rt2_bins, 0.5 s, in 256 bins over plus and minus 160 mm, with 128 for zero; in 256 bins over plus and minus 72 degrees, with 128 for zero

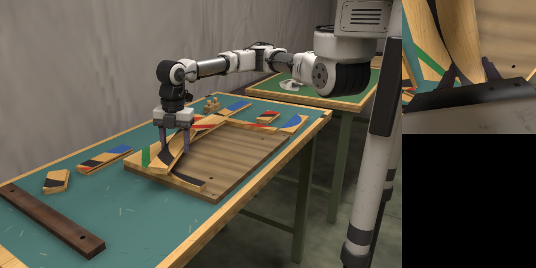R 643 150 73, 1 1 -100, -93 -37 -2, 59. Base. Camera 46 816 488, 55 -74 -39, -81 -59 -3

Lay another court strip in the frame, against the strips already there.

0 128 76 120 128 128 96 141 128 128 128
